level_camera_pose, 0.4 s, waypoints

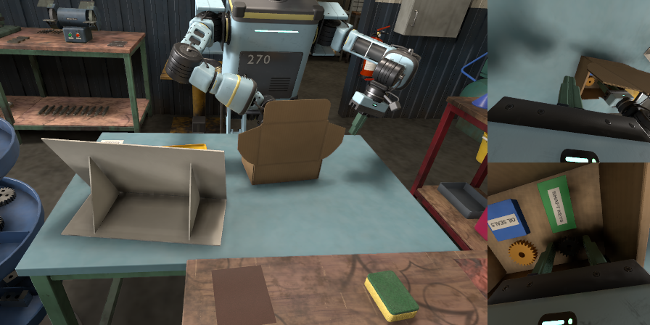R 112 608 973, 2 99 -10, -98 0 -22, 53. L 397 451 947, -30 95 -7, -92 -31 -23, 0. Base. Camera 627, 3 53 84, 100 -6 0
R528652493502599490402500478053 L599613487470595493408469477000 B500500500

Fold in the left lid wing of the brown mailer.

R524631493503599486402499478034
